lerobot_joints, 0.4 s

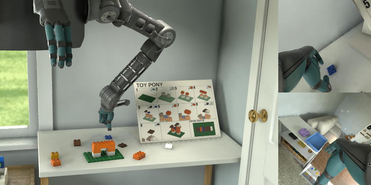R joints 95 28 -78 88 -118 86 -121, 632 -72 1355, 0 0 -100, 100 0 0, 96, tips 15 -12 123, 21 106 124, 4 106 125, -13 107 122. L joints -40 68 -67 112 22 -53 -122, -203 358 835, 0 0 -100, 99 -16 0, 23, tips 16 -20 108, 17 -71 106, 6 -43 73, -10 -40 65. Torso joints 635. Base. Camera 1579 -300 1535, -88 40 -26, 41 91 3
{"right_j1.pos": 94.9, "right_j2.pos": 27.7, "right_j3.pos": -77.9, "right_j4.pos": 88.4, "right_j5.pos": -118.0, "right_j6.pos": 85.6, "right_j7.pos": -121.2, "right_grip.pos": 100, "right_thumb_x.pos": 14.9, "right_thumb_y.pos": -12.0, "right_thumb_z.pos": 123.1, "right_index_x.pos": 21.1, "right_index_y.pos": 105.6, "right_index_z.pos": 124.2, "right_middle_x.pos": 3.9, "right_middle_y.pos": 106.3, "right_middle_z.pos": 125.3, "right_ring_x.pos": -12.5, "right_ring_y.pos": 106.7, "right_ring_z.pos": 121.6, "left_j1.pos": -39.9, "left_j2.pos": 67.9, "left_j3.pos": -66.6, "left_j4.pos": 111.9, "left_j5.pos": 22.0, "left_j6.pos": -52.7, "left_j7.pos": -121.9, "left_grip.pos": 24, "left_thumb_x.pos": 15.5, "left_thumb_y.pos": -19.6, "left_thumb_z.pos": 108.2, "left_index_x.pos": 17.0, "left_index_y.pos": -71.3, "left_index_z.pos": 106.1, "left_middle_x.pos": 6.0, "left_middle_y.pos": -43.4, "left_middle_z.pos": 73.0, "left_ring_x.pos": -10.0, "left_ring_y.pos": -40.3, "left_ring_z.pos": 64.7, "t1.pos": 634.9, "forward.pos": 0.0, "left.pos": 0.0, "turn_left.pos": 0.0}

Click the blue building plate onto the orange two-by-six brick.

{"right_j1.pos": 94.9, "right_j2.pos": 27.7, "right_j3.pos": -77.9, "right_j4.pos": 88.5, "right_j5.pos": -118.0, "right_j6.pos": 85.6, "right_j7.pos": -121.2, "right_grip.pos": 100, "right_thumb_x.pos": 14.9, "right_thumb_y.pos": -12.0, "right_thumb_z.pos": 123.1, "right_index_x.pos": 21.1, "right_index_y.pos": 105.6, "right_index_z.pos": 124.3, "right_middle_x.pos": 3.9, "right_middle_y.pos": 106.3, "right_middle_z.pos": 125.3, "right_ring_x.pos": -12.6, "right_ring_y.pos": 106.7, "right_ring_z.pos": 121.6, "left_j1.pos": -40.0, "left_j2.pos": 65.1, "left_j3.pos": -67.4, "left_j4.pos": 106.3, "left_j5.pos": 20.4, "left_j6.pos": -50.0, "left_j7.pos": -122.3, "left_grip.pos": 28, "left_thumb_x.pos": 16.4, "left_thumb_y.pos": -18.0, "left_thumb_z.pos": 106.7, "left_index_x.pos": 15.8, "left_index_y.pos": -75.7, "left_index_z.pos": 107.8, "left_middle_x.pos": 6.0, "left_middle_y.pos": -43.4, "left_middle_z.pos": 74.3, "left_ring_x.pos": -9.9, "left_ring_y.pos": -40.2, "left_ring_z.pos": 66.1, "t1.pos": 635.0, "forward.pos": 0.0, "left.pos": 0.0, "turn_left.pos": 0.0}
